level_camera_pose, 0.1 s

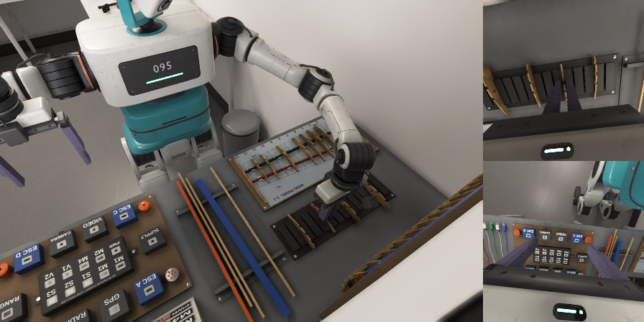R -425 483 374, 0 100 0, 88 0 47, 128. L 252 695 376, 0 100 0, -86 0 -50, 13. Base. Camera 1535, 1 77 64, 100 -1 0
R394621344500600500588500547128 L563674344500600500414500450013 B500500500

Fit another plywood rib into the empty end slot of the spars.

L563676344500600500414500450013
